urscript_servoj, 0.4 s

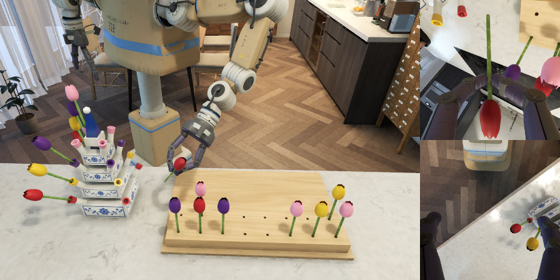R joints 116 -16 -90 87 -84 26 104, 282 37 340, 0 0 -100, 0 100 0, 126, tips 0 -74 146, 0 74 147. L joints 29 109 -92 119 25 -9 37, 322 553 216, 78 1 -62, -42 74 -52, 1, tips 0 9 146, 0 -9 147. Torso joints 743. Base. Camera 678 1019 714, -59 -57 -57, -69 73 0
servoj([2.0290, -0.2768, -1.5683, 1.5144, -1.4651, 0.4459, 1.8152]) # right
rq_move(0) # right
set_thumb([0.000, -0.074, 0.146]) # right
set_index([0.000, 0.074, 0.147]) # right
servoj([0.5056, 1.8974, -1.5986, 2.0730, 0.4308, -0.1645, 0.6527]) # left
rq_move(253) # left
set_thumb([0.000, 0.009, 0.146]) # left
set_index([0.000, -0.009, 0.147]) # left
set_torso([0.743])
set_base([0.000, 0.000, 0.0000])

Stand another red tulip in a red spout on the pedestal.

servoj([2.0288, -0.2752, -1.5667, 1.5181, -1.4655, 0.4454, 1.8176]) # right
servoj([0.5542, 1.6317, -1.4570, 1.7593, 0.3204, 0.0697, 0.6878]) # left
rq_move(255) # left
set_thumb([0.000, 0.003, 0.144]) # left
set_index([0.000, 0.001, 0.143]) # left
set_base([0.000, 0.000, 0.0003])
